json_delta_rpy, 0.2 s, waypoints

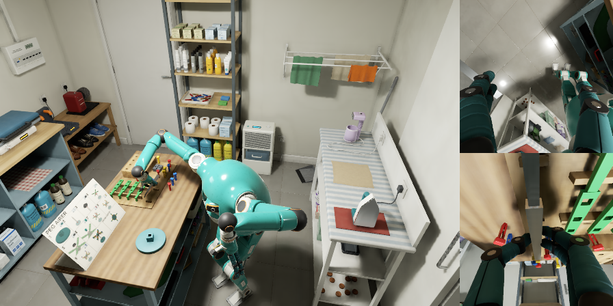R 314 -469 913, -37 -33 -87, 68 -73 -1, 10, tips 0 -14 144, 12 13 146, -12 13 146. L 320 420 1130, 0 0 -100, 0 -100 0, 126, tips 0 75 145, 12 -74 147, -12 -74 147. Base. Camera 732 1025 2201, -47 -66 -58, -81 59 -2

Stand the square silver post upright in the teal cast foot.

{"right": {"position": {"x": 12.0, "y": 23.6, "z": 38.2}, "rotation": {"roll": 4.7, "pitch": -3.5, "yaw": 0.5}, "grip": 0.00, "thumb": {"thumb_x": 0.0, "thumb_y": 18.5, "thumb_z": -8.5}, "index": {"index_x": 0.0, "index_y": -15.0, "index_z": -6.0}, "middle": {"middle_x": 0.0, "middle_y": -15.6, "middle_z": -6.4}}, "left": {"position": {"x": 0.2, "y": 0.0, "z": -0.3}}, "base": {"forward": -0.2, "left": -0.1, "turn_left": 0.0}}
